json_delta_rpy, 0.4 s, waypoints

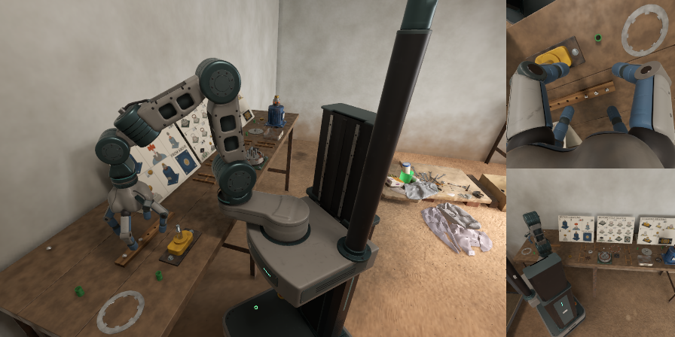R 459 -149 130, 0 -1 -100, 93 -38 0, 99, tips 0 -59 157, 59 0 157, 0 59 158, -59 0 157. Base. Camera 400 464 617, -39 -78 -49, -89 45 -1

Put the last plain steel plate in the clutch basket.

{"arm": {"position": {"x": 83.2, "y": 130.5, "z": -58.2}, "rotation": {"roll": 0.1, "pitch": -0.3, "yaw": 7.7}, "thumb": {"thumb_x": 0.0, "thumb_y": -0.7, "thumb_z": 0.0}, "index": {"index_x": 0.4, "index_y": 0.0, "index_z": 0.0}, "middle": {"middle_x": 0.0, "middle_y": 1.0, "middle_z": 0.0}}, "base": {"forward": 0.1, "left": 0.0, "turn_left": 0.0}}
